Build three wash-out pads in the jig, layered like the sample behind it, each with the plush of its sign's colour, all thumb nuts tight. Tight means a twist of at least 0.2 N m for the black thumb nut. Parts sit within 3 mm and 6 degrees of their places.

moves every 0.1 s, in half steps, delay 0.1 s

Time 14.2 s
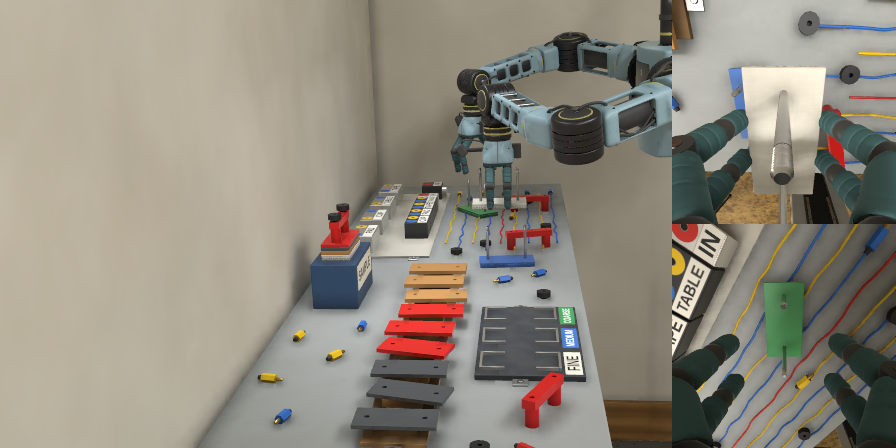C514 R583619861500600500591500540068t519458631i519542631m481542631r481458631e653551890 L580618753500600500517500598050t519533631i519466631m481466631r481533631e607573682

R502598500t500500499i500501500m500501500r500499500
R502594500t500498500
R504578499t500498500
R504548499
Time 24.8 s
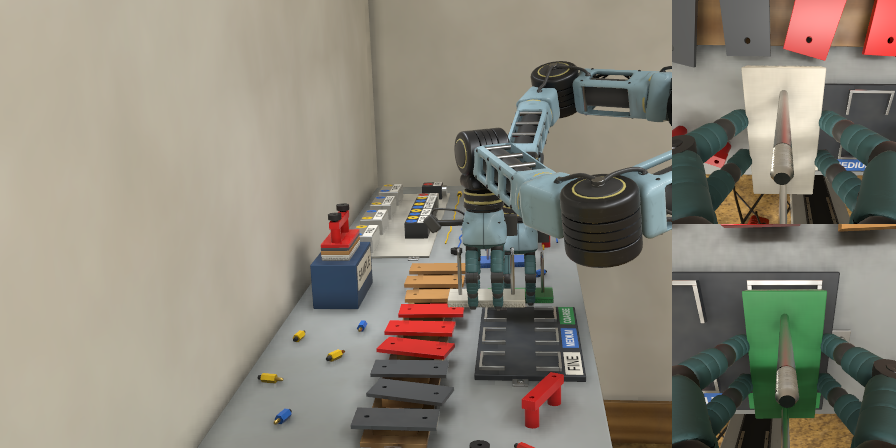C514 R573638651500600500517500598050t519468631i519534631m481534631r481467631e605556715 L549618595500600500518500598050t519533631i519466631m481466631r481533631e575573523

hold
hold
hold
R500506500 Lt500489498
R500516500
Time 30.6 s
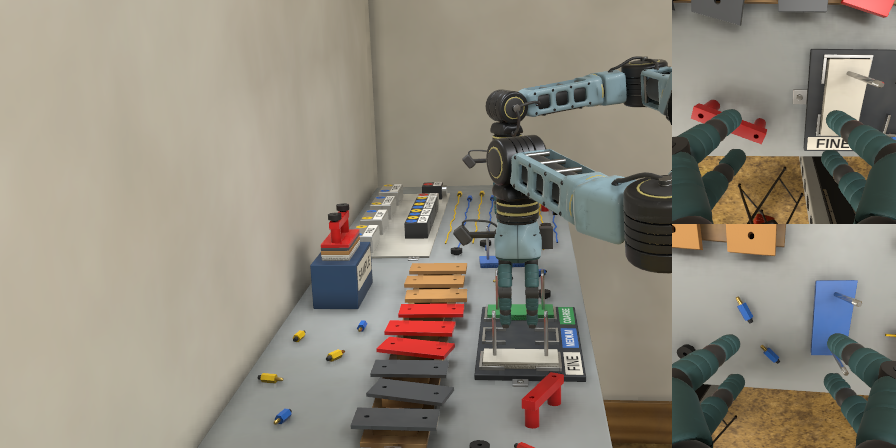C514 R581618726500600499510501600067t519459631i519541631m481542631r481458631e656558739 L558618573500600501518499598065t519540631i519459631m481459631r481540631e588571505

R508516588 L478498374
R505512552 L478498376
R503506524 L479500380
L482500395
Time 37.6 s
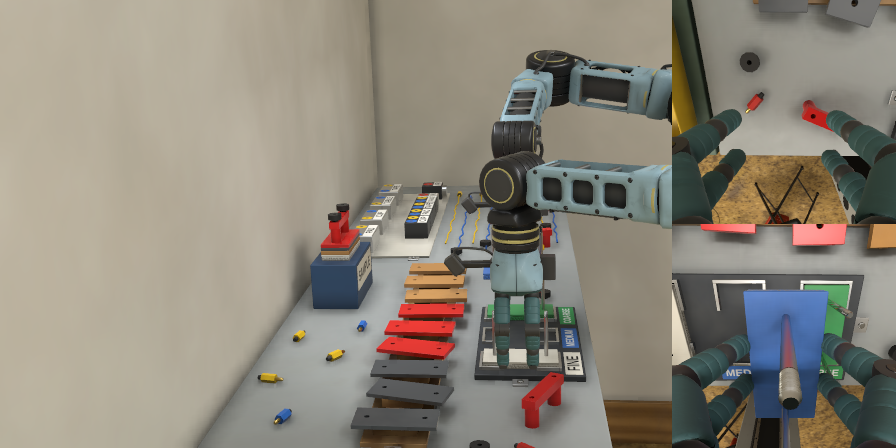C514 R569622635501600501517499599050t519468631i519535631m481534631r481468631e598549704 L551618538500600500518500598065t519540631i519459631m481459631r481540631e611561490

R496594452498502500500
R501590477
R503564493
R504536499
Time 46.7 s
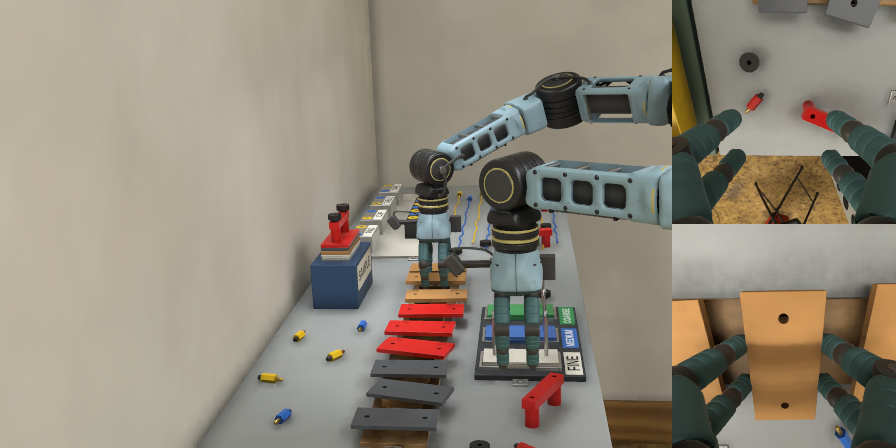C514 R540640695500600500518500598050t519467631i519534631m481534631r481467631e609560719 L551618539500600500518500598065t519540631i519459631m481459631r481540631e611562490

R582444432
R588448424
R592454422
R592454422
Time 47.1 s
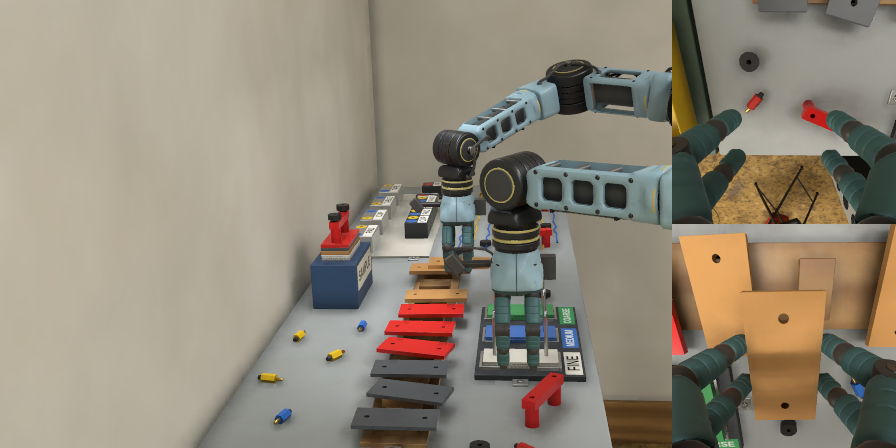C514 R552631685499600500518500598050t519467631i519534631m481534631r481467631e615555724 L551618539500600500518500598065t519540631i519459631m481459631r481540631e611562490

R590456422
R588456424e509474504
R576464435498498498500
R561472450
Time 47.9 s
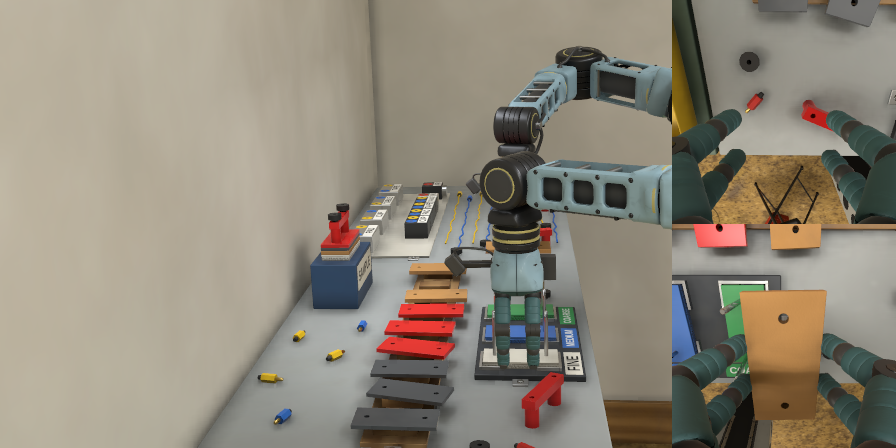C514 R575619665499600500517500599050t519467631i519534631m481534631r481467631e618549726 L551618538500600500518500598065t519540631i519459631m481459631r481540631e611561490

hold
R501502473
R495504448
R491508428
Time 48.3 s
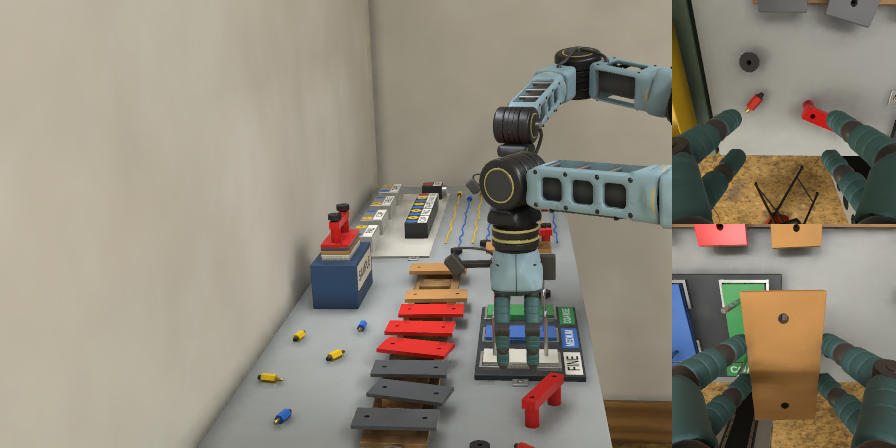C514 R574619664500600500517500598050t519467631i519534631m481534631r481467631e617549726 L551618539500600500518500598065t519540631i519459631m481459631r481540631e611561490

R491510428
R496514450
R499518476
R503518495
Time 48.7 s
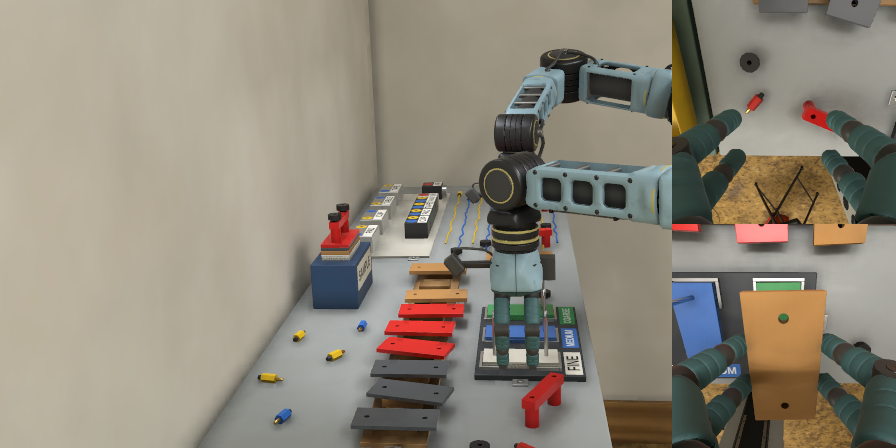C514 R573621652500600500517499598050t519467631i519534631m481534631r481467631e608549718 L551618538500600500518500598065t519540631i519459631m481459631r481540631e611561490

R503518504
R503518504
R502518502
R502512502
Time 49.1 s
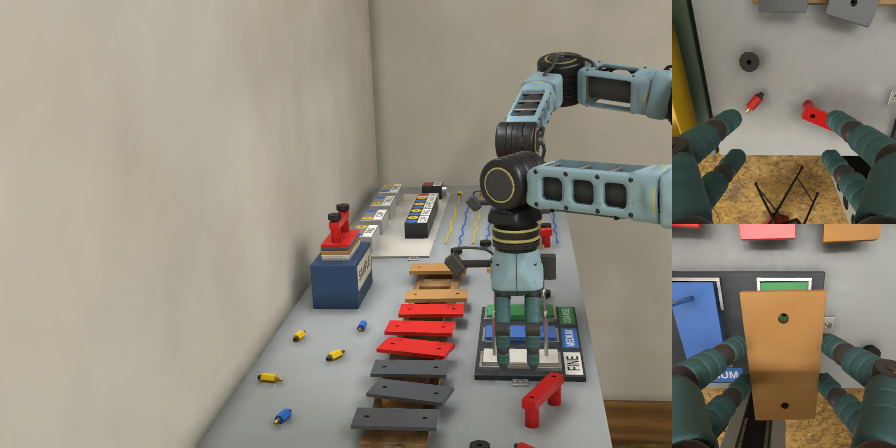C514 R573624651500600500517500599050t519467631i519534631m481534631r481467631e607551717 L551618539500600500518500598065t519540631i519459631m481459631r481540631e611561490

R502506502
hold
hold
hold
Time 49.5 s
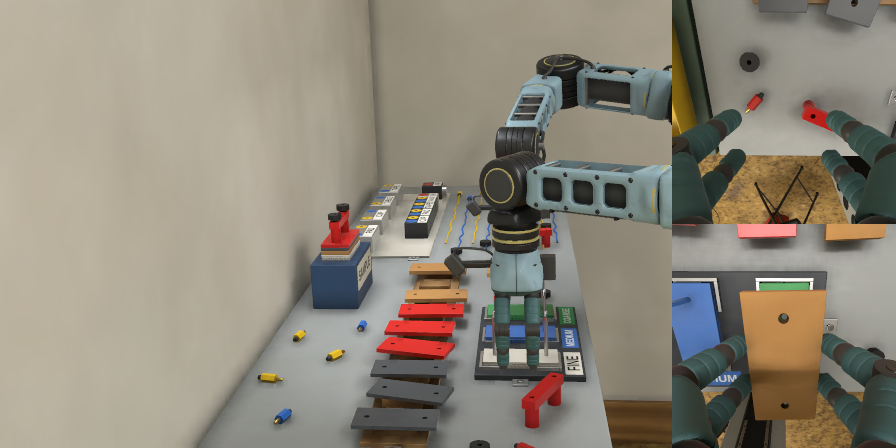C514 R573626651500600500517500599050t519467631i519534631m481534631r481467631e607552717 L551618538500600500518500598065t519540631i519459631m481459631r481540631e611561490

hold
R502504502
R500508502
R500512502
R502512502
hold
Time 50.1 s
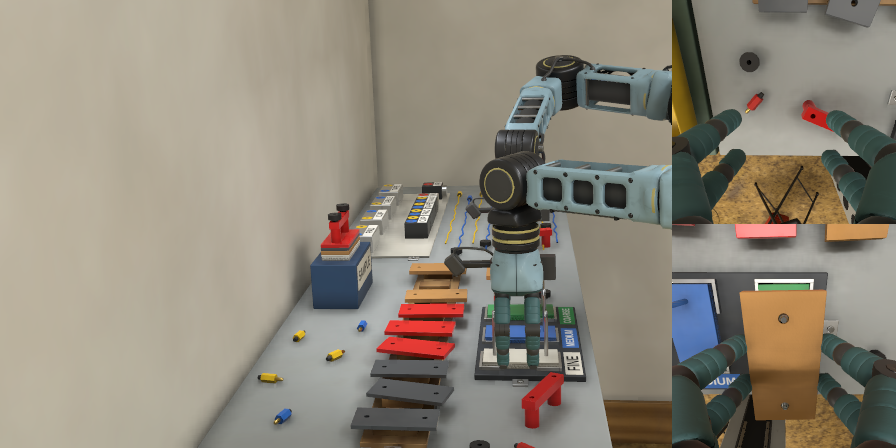C514 R572628651500600500517500598050t519467631i519534631m481534631r481467631e607552717 L551618538500600500518500598065t519540631i519459631m481459631r481540631e611561490

R502504502
hold
R502500502
hold
R502504502
R502524502e495504495
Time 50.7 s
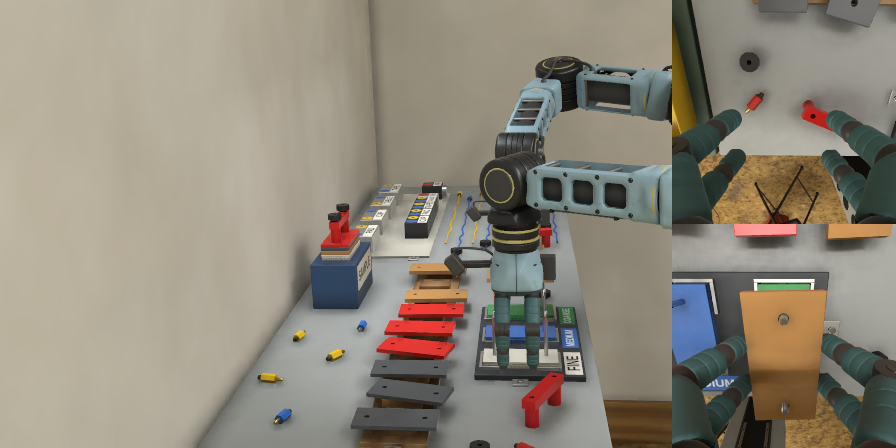C514 R573629651500600500517500599050t519467631i519534631m481534631r481467631e607553717 L551618538500600500518500598065t519540631i519459631m481459631r481540631e611561490

R502546502
R502564502
R502568502
R502558502
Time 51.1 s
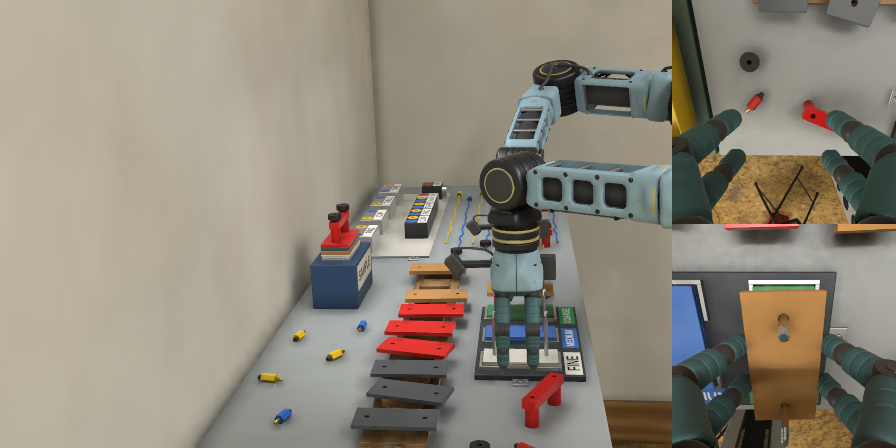C514 R573637651500600500517500598050t519467631i519534631m481534631r481467631e605555716 L551618538500600500518500598065t519540631i519459631m481459631r481540631e611561490

R502542502
R502522502
hold
hold
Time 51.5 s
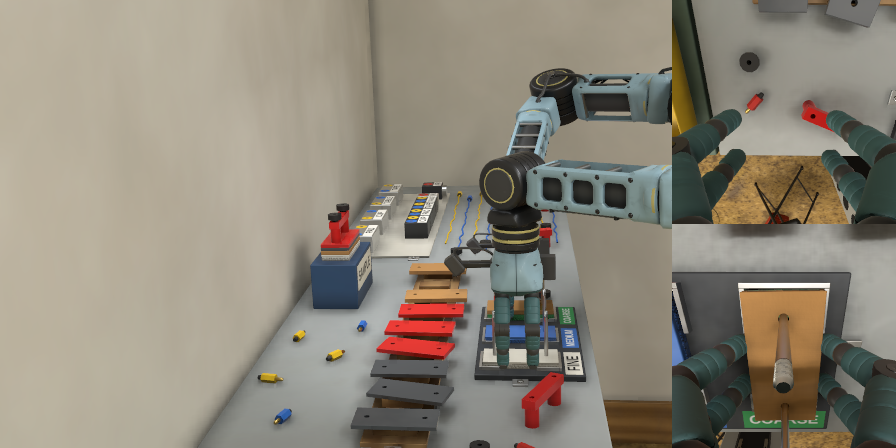C514 R572643651500600500517500598050t519467630i519533631m481534631r481467631e604559715 L551618538500600500518500598065t519540631i519459631m481459631r481540631e611561490

hold
Rt500509498i500484497m500484497r500515497
Rt500503500i500495500m500495500r500505500
Rt500499500i500501500m500501500r500499500
Rt500497500i500503500m500503500r500497500
Rt500496500i500504500m500504500r500496500
hold
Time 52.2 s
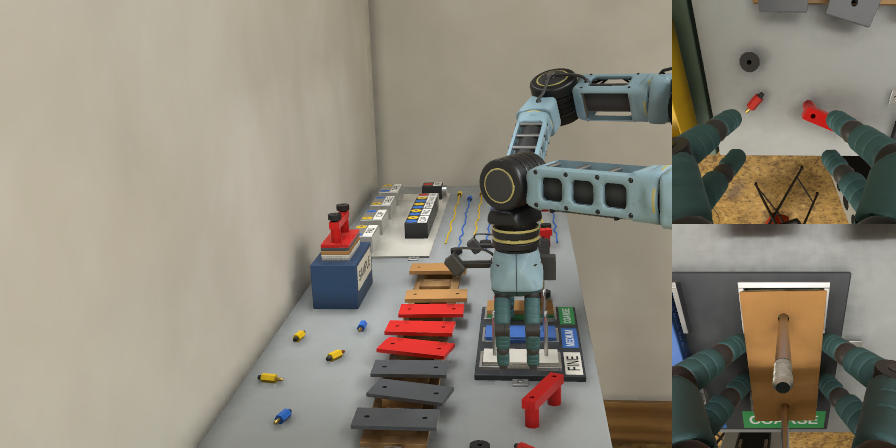C514 R573644651500600500517500598055t519465630i519536631m481536631r481465631e604559715 L551618538500600500518500598065t519540631i519459631m481459631r481540631e611561490

Rr500497500
hold
Rt500499500i500501500
hold
R502496502
R502474502
R502446502
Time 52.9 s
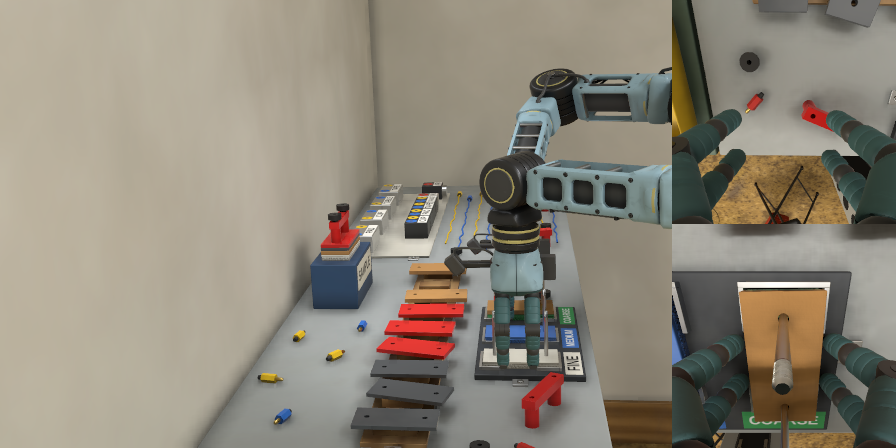C514 R573644651500600500517500598060t519462631i519538631m481538631r481462631e604559715 L551618538500600500518500598065t519540631i519459631m481459631r481540631e611561490

R501414504
R498394511
R490392531
R479402555e537458529
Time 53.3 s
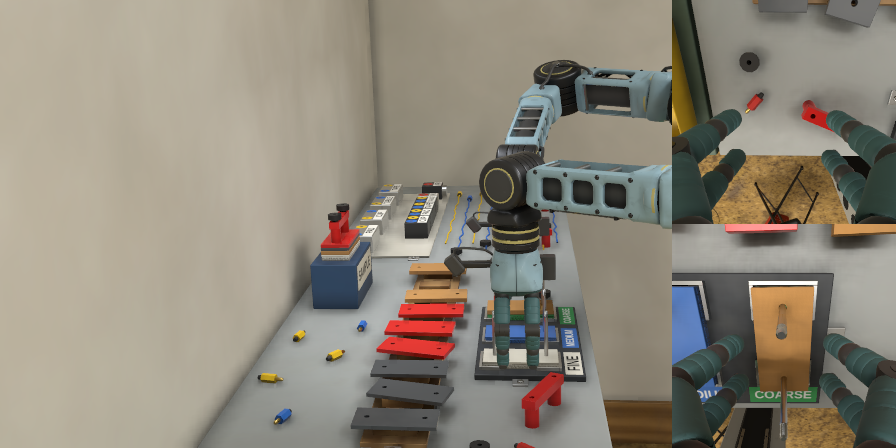C514 R572631652500600500517500599061t519462631i519538631m481538631r481462631e606554717 L551618538500600500518500598065t519540631i519459631m481459631r481540631e611561490

R466432583e545474538
R456460601e545490538
R452484612e542500534
R451494617
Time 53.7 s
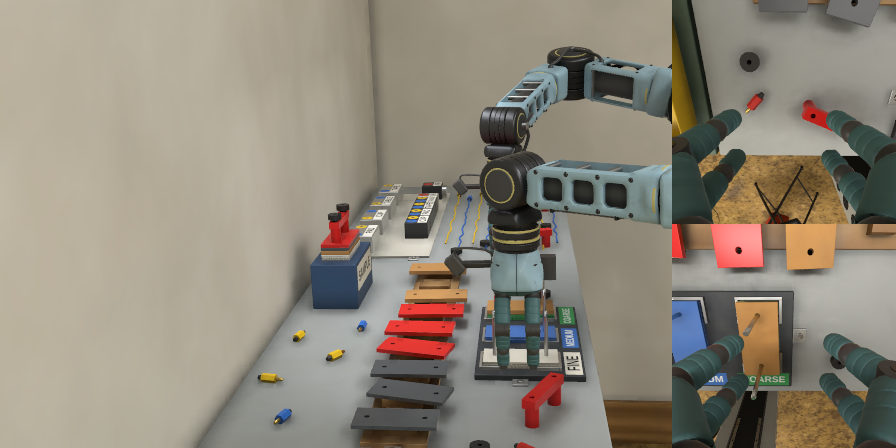C514 R567618664500600500517500599061t519462631i519538631m481538631r481462631e614549723 L551618538500600500518500598065t519540631i519459631m481459631r481540631e611561490

R451500617
R451500617
R451502617
R451502617
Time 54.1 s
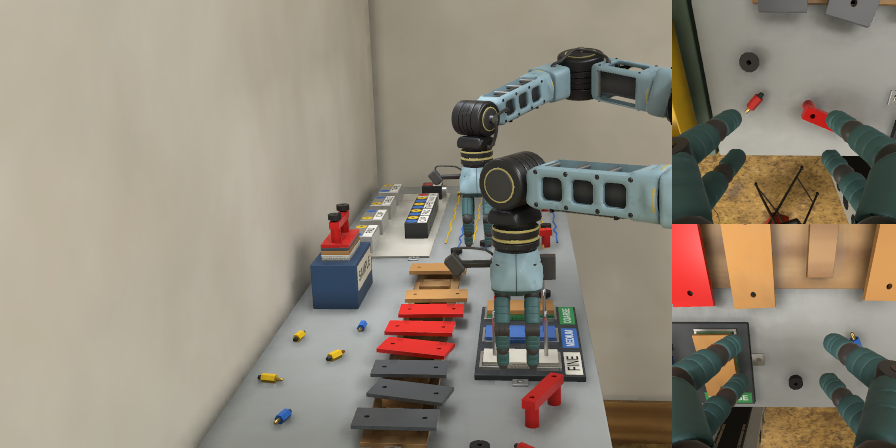C514 R558617684500600499517501599061t519462631i519538631m481538631r481462631e620550728 L551618539500600500518500598065t519540631i519459631m481459631r481540631e611561490

R451508617
R450516615
R454532610502502502500
R457548599
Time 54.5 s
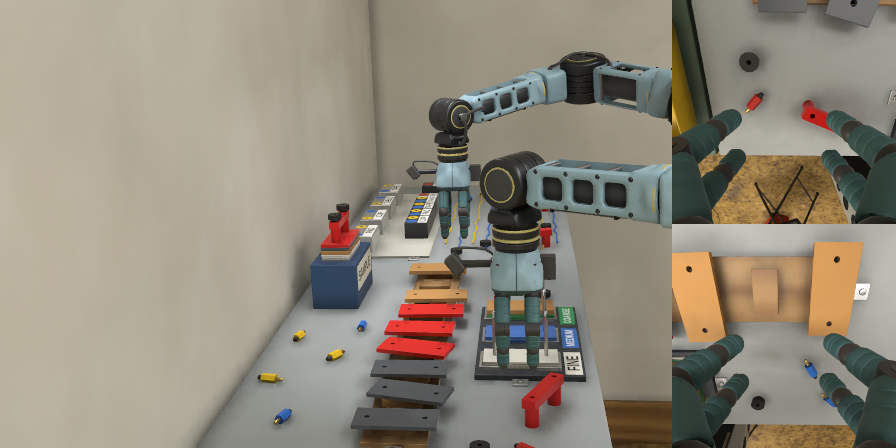C514 R549619704500600499517501598061t519462631i519538631m481538631r481462631e621552729 L551618539500600500518500598065t519540631i519459631m481459631r481540631e611561490

R470558572
R482558543
R493540518
R499520504
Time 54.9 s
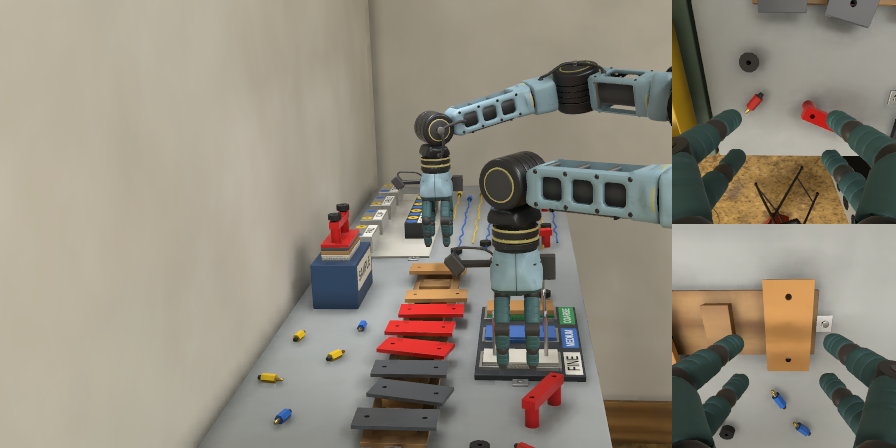C514 R543627718501600499518501598061t519462631i519538631m481538631r481462631e618557727 L551618539500600500518500598065t519540631i519459631m481459631r481540631e611561490

R502506500
hold
hold
R502518500
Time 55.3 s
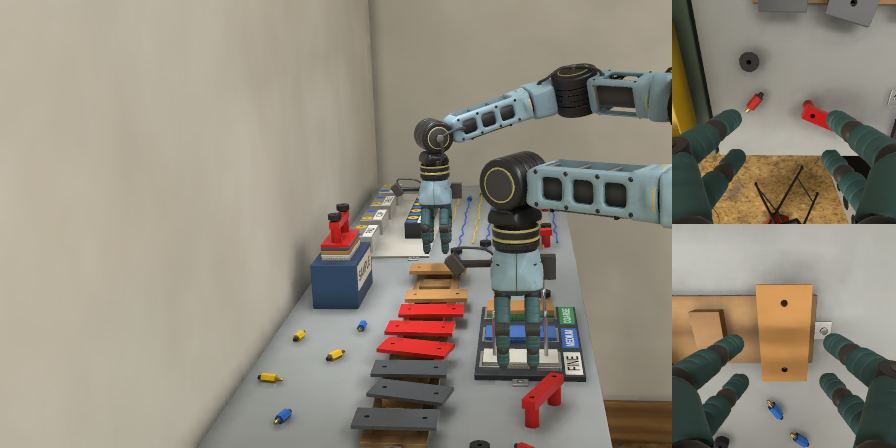C514 R543630718500600500518500598061t519462631i519538631m481538631r481462631e617558727 L551618539500600500518500598065t519540631i519459631m481459631r481540631e611561490

R502538500
R502556502e486520491
R502560502e483522489
R502552500e485514489
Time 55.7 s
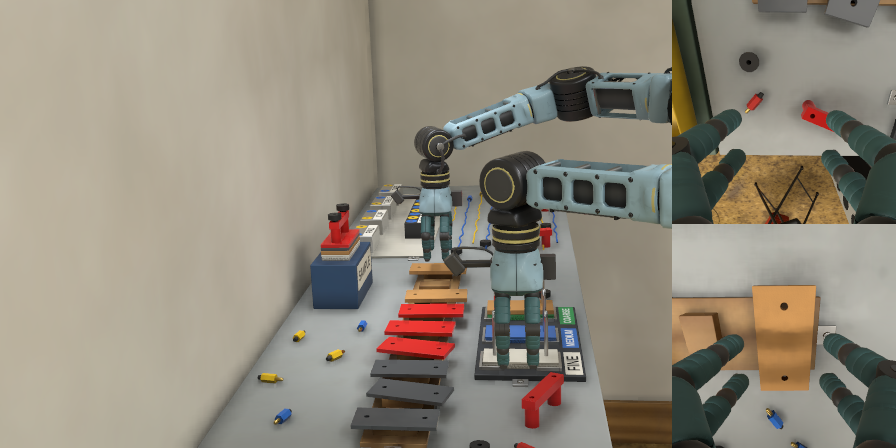C514 R543635718500600500518500598061t519462631i519538631m481538631r481462631e616560726 L551618539500600500518500598065t519540631i519459631m481459631r481540631e611561490

R502538500e490516492
R502520500e495508495
hold
hold
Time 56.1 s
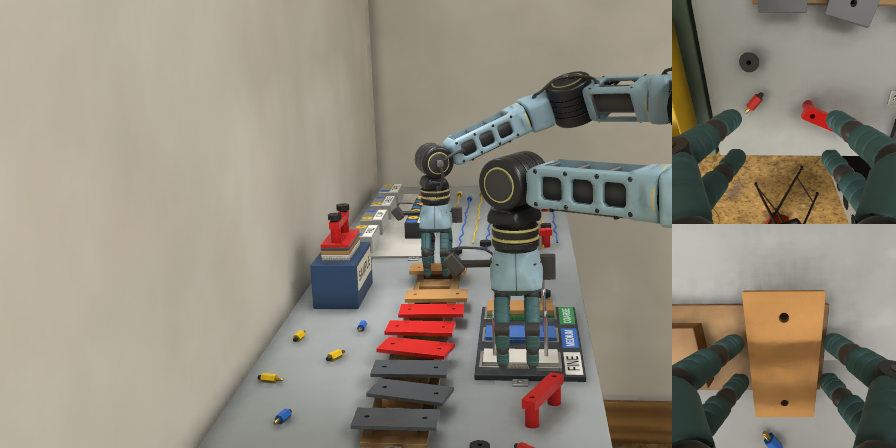C514 R543643718500600500518500598061t519462631i519538631m481538631r481462631e615562725 L551618539500600500518500598065t519540631i519459631m481459631r481540631e611561490

hold
Rt500505500i500495500m500495500r500505500
hold
Rt500505500i500495500m500495500r500505500
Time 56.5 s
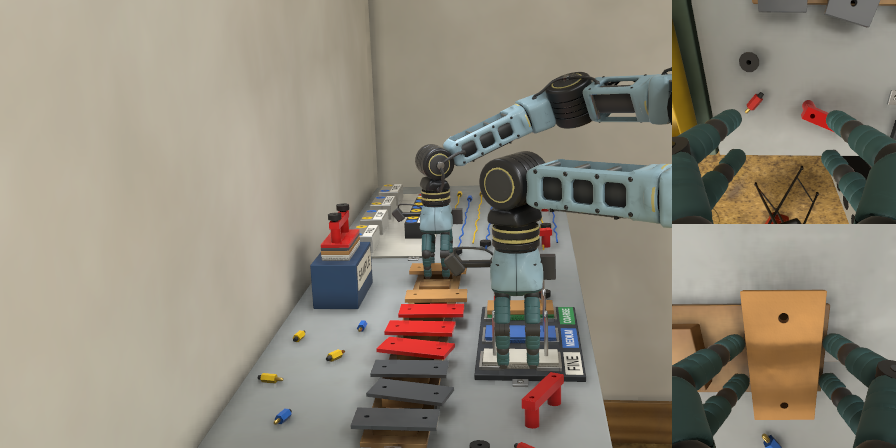C514 R543643718500600500518500598057t519463631i519537631m481537631r481463631e615562725 L551618539500600500518500598065t519540631i519459631m481459631r481540631e611561490

Rt500505500i500495500m500495500r500505500
Rt500503500
Rt500508499i500487498m500487498r500513498
Rt500512498i500479496m500480496r500520496
Rt500513497i500478495m500479495r500521495
Rt500513498i500479496
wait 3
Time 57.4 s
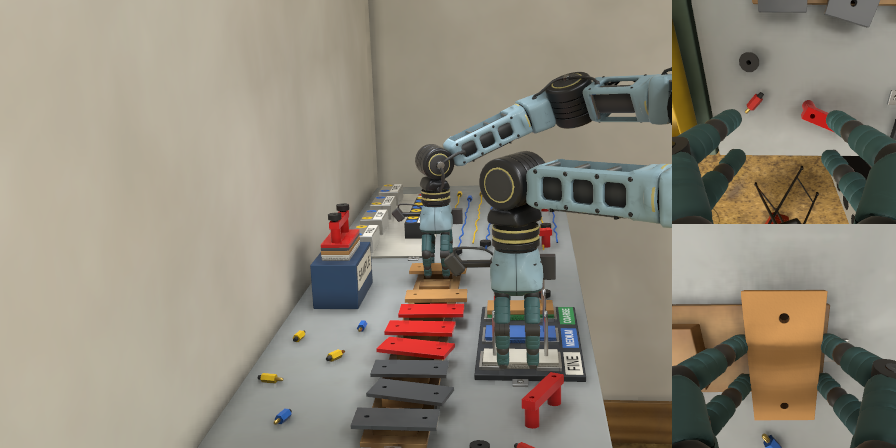C514 R543643718500600500518500598050t519467631i519534631m481533631r481467631e615562725 L551618539500600500518500598065t519540631i519459631m481459631r481540631e611561490

R502494500
R504470497
R504440491
R512408471
R520394451
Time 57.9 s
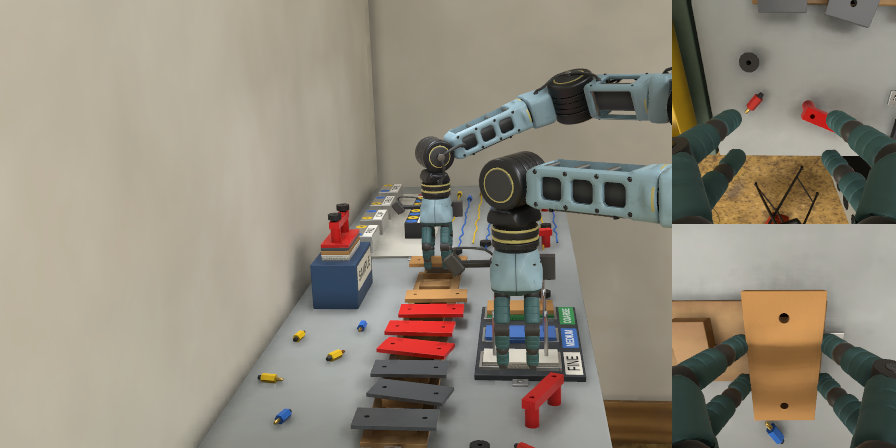C514 R543637717499600500518500598050t519467631i519534631m481533631r481467631e616560726 L551618539500600500518500598065t519540631i519459631m481459631r481540631e611561490

R530402420
R536422400
R542450381
R545472372e490478490
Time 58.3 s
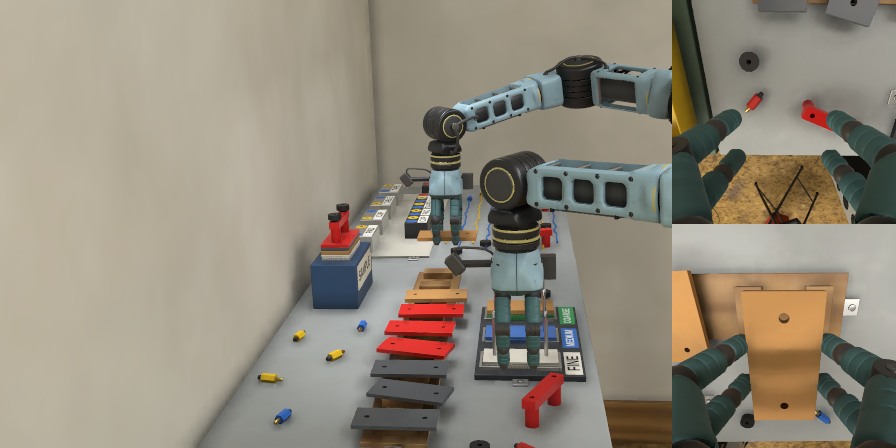C514 R547622704499600500518500598050t519467631i519534631m481533631r481467631e619554728 L551618539500600500518500598065t519540631i519459631m481459631r481540631e611561490

R548488367
R549496365
R549498365
R549500365
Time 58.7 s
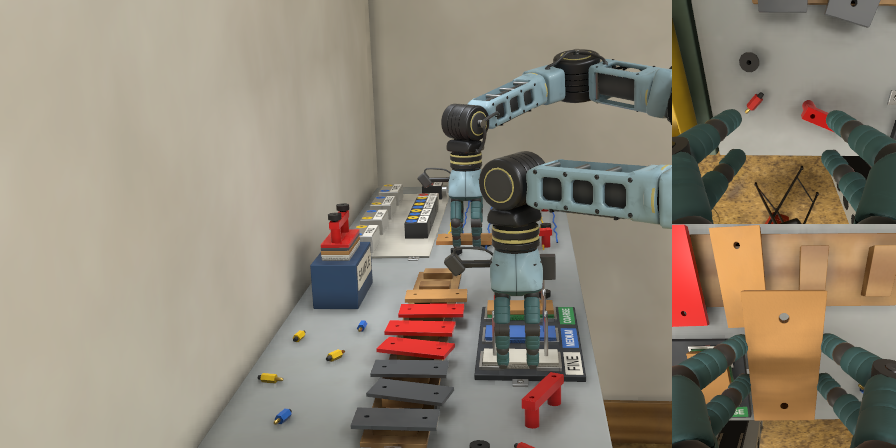C514 R555619681499600501518499598050t519467631i519534631m481533631r481467631e617550726 L551618539500600500518500598065t519540631i519459631m481459631r481540631e611561490

R549502365
R549502365e446488446
R549500365
R548498369
